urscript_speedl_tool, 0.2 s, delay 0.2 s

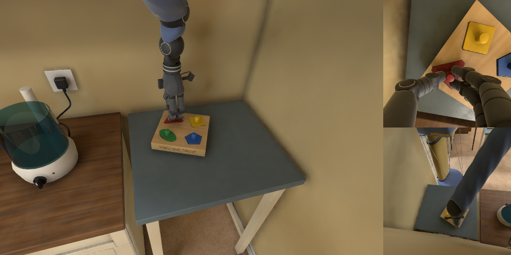R -51 489 628, 0 100 0, 42 0 -91, 9, tips 0 -14 176, 15 18 178, -15 16 177. Base. Camera 551, 3 67 74, 100 -5 0

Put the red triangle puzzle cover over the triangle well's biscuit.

speedl(in_tool([-0.002, 0.012, -0.116, 0.00, 0.00, 0.00]), a=5)
rq_move(171)
set_thumb([0.000, -0.040, 0.000])
set_index([0.000, 0.029, 0.000])
set_middle([0.000, 0.028, 0.000])
set_base([0.000, 0.000, 0.00])
